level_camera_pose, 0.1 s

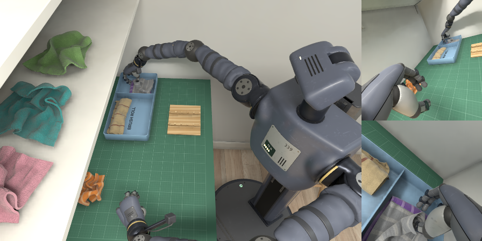R -272 1007 1102, 8 100 6, -99 7 11, 26, tips 15 26 124, 23 67 125, 6 68 125, -10 41 66, -21 39 60. L -146 874 337, 0 89 46, 56 38 -74, 24, tips 14 -27 124, 24 -66 125, 7 -66 125, -10 -40 66, -22 -40 59. Base. Camera 1840, 0 78 63, 100 0 0
R432752525508600506401507511026t500500500i500500500m500500500r500500500l500500500 L464718334500589546556538426024t500500500i500500500m500500500r500500500l500500500 B500500500

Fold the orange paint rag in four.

R432752525506600507401505511026 Lt500499500l500500499
